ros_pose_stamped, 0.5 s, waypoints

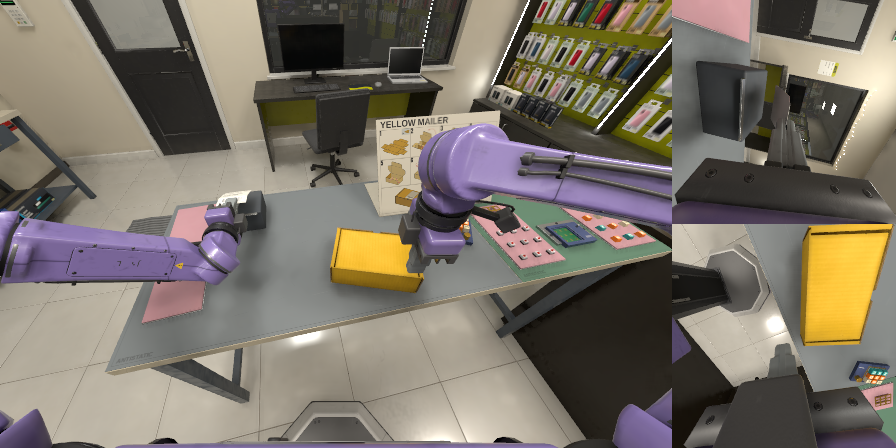R 361 -147 184, -1 0 -100, 100 0 -1, 0. L 583 275 143, 97 20 -14, 14 3 99, 0. Base. Head 0 46. Camera 131 0 530, 70 0 -72, 0 -100 0
right_pose: {position: {x: 0.3605, y: -0.1466, z: 0.1839}, orientation: {x: -0.706, y: -0.708, z: 0.002, w: 0.002}}
right_gripper: {position: 0.0000}
left_pose: {position: {x: 0.5826, y: 0.2745, z: 0.1426}, orientation: {x: 0.478, y: 0.584, z: 0.508, w: 0.415}}
left_gripper: {position: 0.0002}
base: {forward: 0.0000, left: 0.0000, turn_left: 0.000}
head: {pan: -0.002, tilt: 0.801}

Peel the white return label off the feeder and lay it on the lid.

right_pose: {position: {x: 0.3607, y: -0.1466, z: 0.1838}, orientation: {x: -0.706, y: -0.708, z: 0.002, w: 0.002}}
left_pose: {position: {x: 0.5808, y: 0.2671, z: 0.1428}, orientation: {x: 0.480, y: 0.583, z: 0.507, w: 0.416}}
left_gripper: {position: 0.0000}
